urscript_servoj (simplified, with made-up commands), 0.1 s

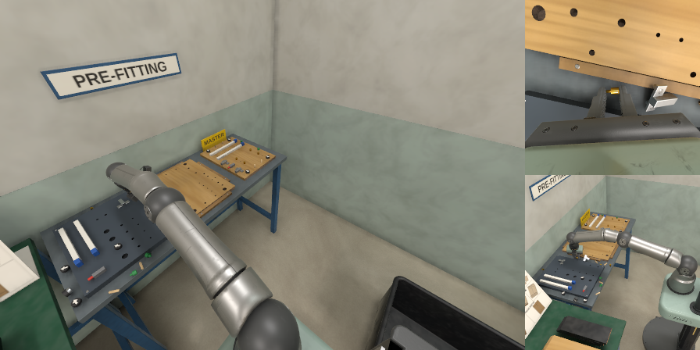R joints 6 74 15 33 -30 70 -100, 792 -82 -6, 10 -24 -97, -96 -30 -2, 21. Torso joints 471. Base. Camera -14 84 674, 49 -60 -63, -78 -63 0
servoj([0.1108, 1.2890, 0.2662, 0.5750, -0.5303, 1.2188, -1.7476])
rq_move(206)
set_torso([0.471])
set_base([0.000, 0.000, 0.0000])

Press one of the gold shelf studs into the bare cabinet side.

servoj([0.1107, 1.2747, 0.2684, 0.5668, -0.5208, 1.2490, -1.7412])
rq_move(217)
